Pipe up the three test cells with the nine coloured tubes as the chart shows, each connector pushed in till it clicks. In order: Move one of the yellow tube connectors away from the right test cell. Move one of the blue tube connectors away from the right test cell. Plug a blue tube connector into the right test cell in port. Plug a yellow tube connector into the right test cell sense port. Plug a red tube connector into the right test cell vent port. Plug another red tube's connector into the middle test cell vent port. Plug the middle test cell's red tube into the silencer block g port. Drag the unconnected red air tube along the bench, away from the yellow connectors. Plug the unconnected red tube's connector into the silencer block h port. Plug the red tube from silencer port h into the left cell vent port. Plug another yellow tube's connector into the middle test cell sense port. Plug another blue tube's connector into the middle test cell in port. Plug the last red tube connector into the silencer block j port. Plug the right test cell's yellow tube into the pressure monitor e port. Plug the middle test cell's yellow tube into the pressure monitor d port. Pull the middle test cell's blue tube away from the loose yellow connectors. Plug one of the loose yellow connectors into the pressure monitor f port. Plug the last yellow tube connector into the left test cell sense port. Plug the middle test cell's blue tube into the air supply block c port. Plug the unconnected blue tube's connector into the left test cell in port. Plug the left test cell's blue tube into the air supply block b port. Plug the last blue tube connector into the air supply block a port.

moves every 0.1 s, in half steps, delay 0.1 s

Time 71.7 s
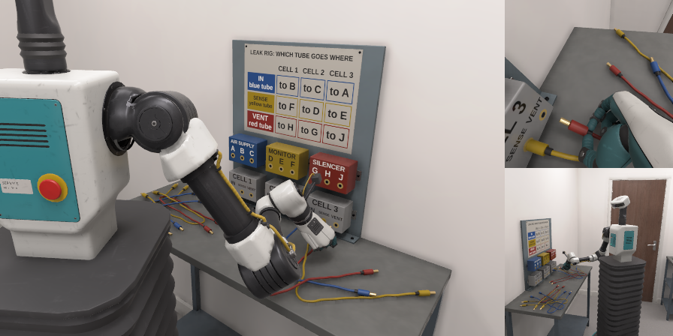C521 R557650494515576563573534441000t517535607i519555608m506545563r490543557l478542551e512607401

hold
R500498500
hold
hold
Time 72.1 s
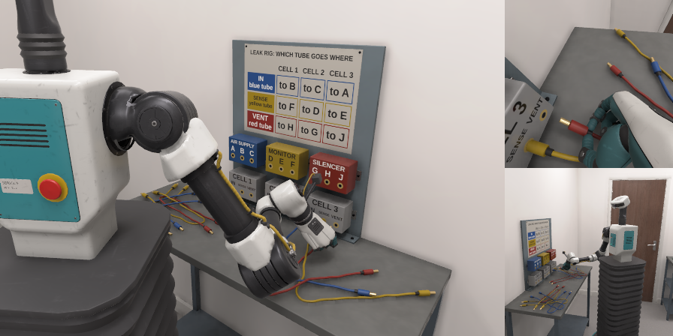C521 R557650494515576563573534441000t517535607i519555608m506545563r490543557l478542551e512607401

hold
hold
hold
R506498511495500505500
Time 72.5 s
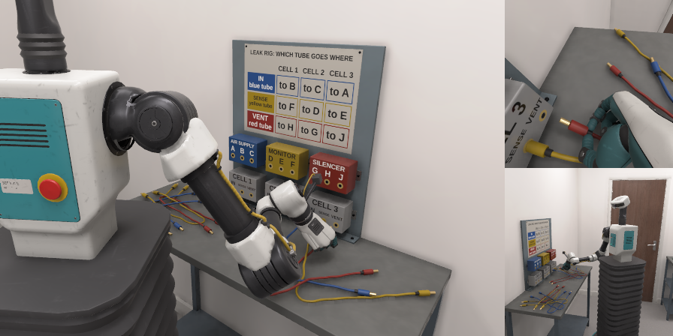C521 R557650494515576563573534441000t517535607i519555608m506545563r490543557l478542551e512607401

R513500522489500510500
R518500528489500512500
R515502522491502509500
R508500513495502505500
